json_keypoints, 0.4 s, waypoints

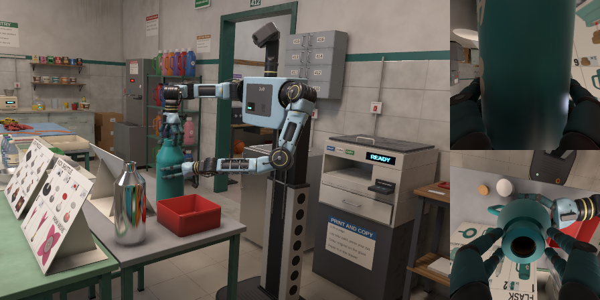R 473 -174 312, 0 0 -100, -27 96 0, 67, tips 18 -41 131, 19 41 131, -19 41 131, -19 -41 131. L 466 -166 173, 46 -85 -24, 88 48 0, 112, tips 19 69 128, 19 -69 129, -19 -72 127, -19 72 127. Base. Camera 1119 1309 590, -53 -83 -19, -85 53 5
{"right": {"points": [473.4, -174.4, 431.6, 484.9, -216.1, 311.6, 461.9, -132.6, 311.7], "thumb": [18.4, -41.4, 131.4], "index": [18.6, 41.5, 130.9], "middle": [-18.6, 41.4, 130.9], "ring": [-18.6, -41.4, 131.0]}, "left": {"points": [410.8, -63.4, 201.7, 524.1, -134.4, 172.3, 408.3, -197.2, 172.9], "thumb": [18.6, 69.2, 128.2], "index": [18.6, -68.9, 128.6], "middle": [-18.6, -71.6, 127.2], "ring": [-18.6, 71.6, 127.1]}, "base": [0.0, 0.0, 0.000]}

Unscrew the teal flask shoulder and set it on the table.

{"right": {"points": [473.7, -174.7, 431.0, 483.3, -209.1, 310.9, 464.1, -140.2, 311.0], "thumb": [18.4, -33.8, 131.4], "index": [18.6, 33.1, 130.9], "middle": [-18.6, 33.0, 130.9], "ring": [-18.6, -33.0, 131.1]}, "left": {"points": [410.6, -64.3, 201.4, 522.0, -136.3, 172.2, 410.4, -197.1, 172.9], "thumb": [18.6, 45.7, 134.2], "index": [18.6, -33.0, 134.6], "middle": [-18.6, -32.6, 135.2], "ring": [-18.6, 34.7, 135.1]}, "base": [-0.1, 0.2, 0.000]}
